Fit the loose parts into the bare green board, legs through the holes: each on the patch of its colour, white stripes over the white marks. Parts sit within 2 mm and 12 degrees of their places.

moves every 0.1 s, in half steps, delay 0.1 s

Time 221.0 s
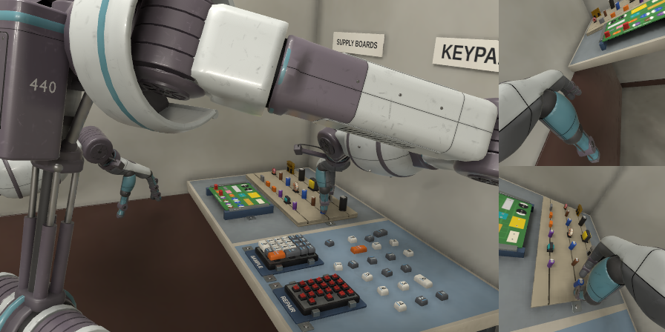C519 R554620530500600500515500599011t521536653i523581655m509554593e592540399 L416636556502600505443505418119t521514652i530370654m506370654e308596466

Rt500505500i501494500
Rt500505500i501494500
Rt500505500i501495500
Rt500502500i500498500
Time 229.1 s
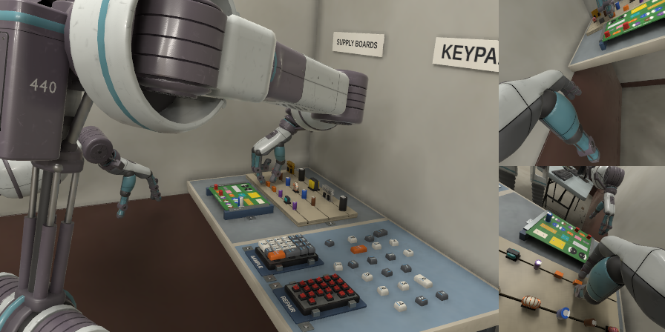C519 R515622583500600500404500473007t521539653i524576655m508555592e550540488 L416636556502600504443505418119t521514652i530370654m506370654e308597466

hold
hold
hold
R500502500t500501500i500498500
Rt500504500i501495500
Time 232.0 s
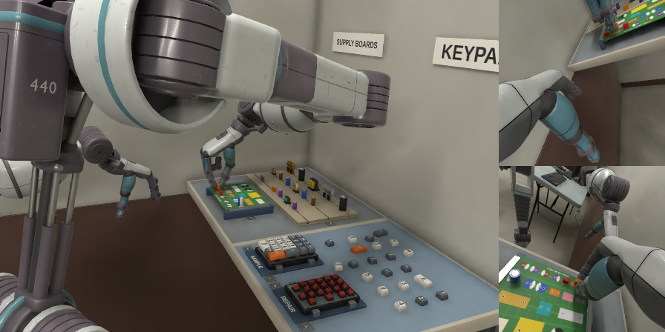C519 R476617561498600500403498477000t521545653i524569655m509555579e559539480 L416636556501600504443504418119t521514652i530370654m506370654e308597466

hold
hold
R500504500
R502506499
R502508499
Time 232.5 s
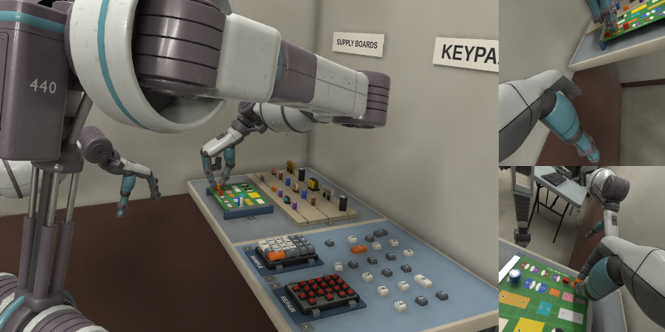C519 R476618561498600499403498477000t521545653i524569655m509555579e559539480 L416636556502600505443505418119t521514652i530370654m506370654e308597466

R503506500
R500506500
R500504500
hold
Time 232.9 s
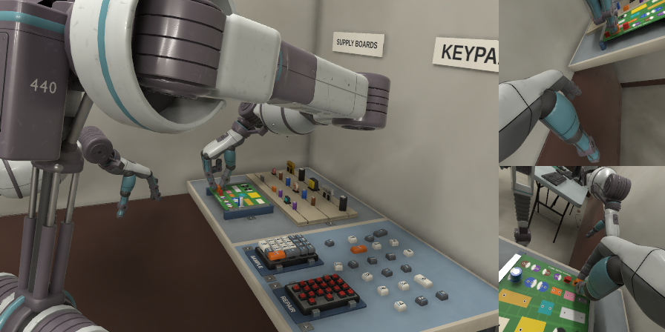C519 R477619561498600499403498477000t521545653i524569655m509555579e559540479 L416636556502600504443505418119t521514652i530370654m506370654e308597466

R500502500
hold
hold
hold
R500502500t501504499i501495499
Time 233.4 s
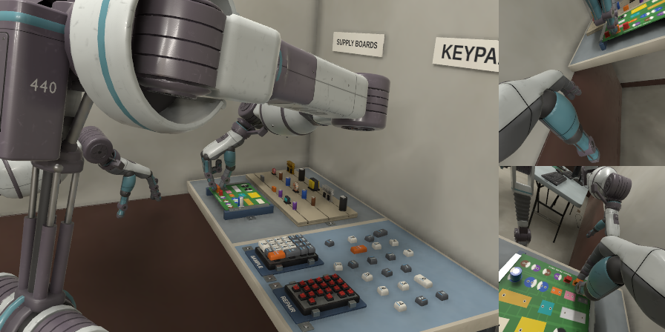C519 R477620561498600499403498477000t521545653i524569655m509555579e559540479 L416636556502600504443505418119t521514652i530370654m506370654e308597466

R500506500t499500500i500499500
Rt500499500i500501500
Rt500499500
Rt500499500i500501500
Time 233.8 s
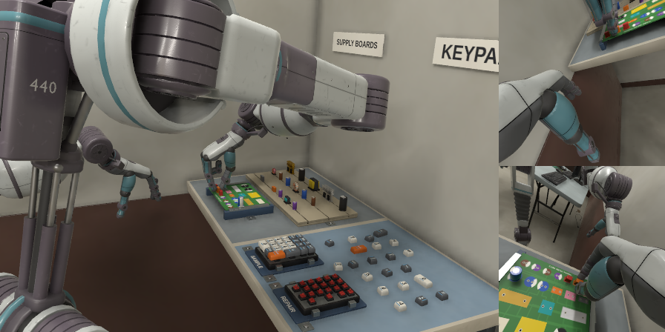C519 R476620561498600499403498477000t521543653i524571655m509555579e559541479 L416636556502600504443505418119t521514652i530370654m506370654e308597466

Ri500501500
Rt500497500i499503500
Rt501496499
hold
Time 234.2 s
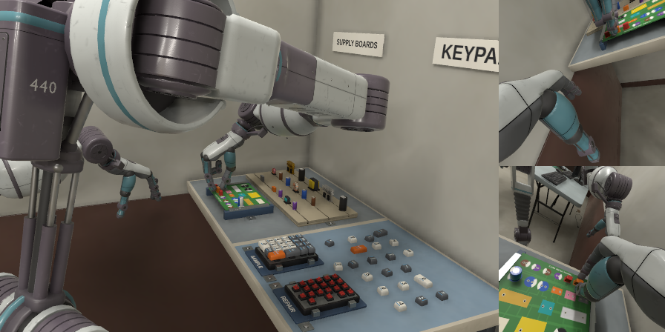C519 R476620561498600499403498477001t521542653i524572655m509555579e559541479 L416636556502600504443505418119t521514652i530370654m506370654e308597466

R501498502t501499500m500500502
R503482500500502500500t500498501i500504500m500497505
R509460498500506500500i500504500m500499509e518474493
R539446490500518500500m500500505e543462468
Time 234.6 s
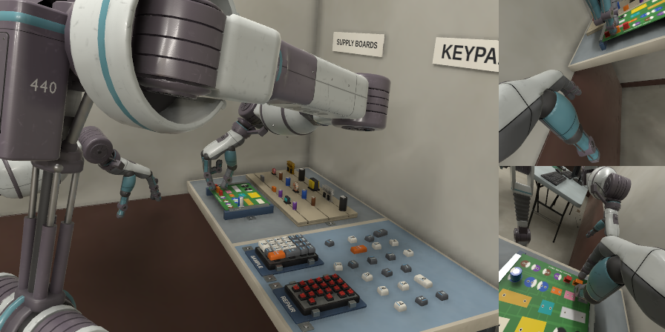C519 R477618561498600499403498477005t521539653i524575655m509553582e559540479 L416636556502600504443505418119t521514652i530370654m506370654e308597466

R575442483500534500500m500500503e569458436
R608454475500548500500m500500503e584464404
R623464471500556500500m500500503e585466390
R627480467500560500500m500500503e579472384
